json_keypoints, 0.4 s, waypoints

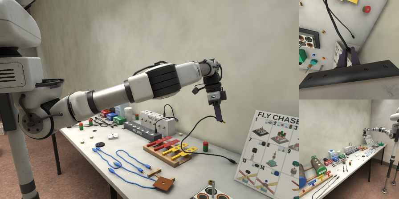R 905 28 228, 15 -15 -98, 70 71 0, 13. Base. Camera 340 -626 504, 34 91 -22, 93 -36 -4
{"arm": {"points": [886.7, 45.5, 345.2, 893.0, 16.2, 227.8, 916.0, 39.7, 227.8]}, "base": [0.0, 0.0, 0.000]}

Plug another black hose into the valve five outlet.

{"arm": {"points": [899.8, -27.7, 430.2, 885.8, -19.7, 310.9, 904.3, -11.9, 310.9]}}
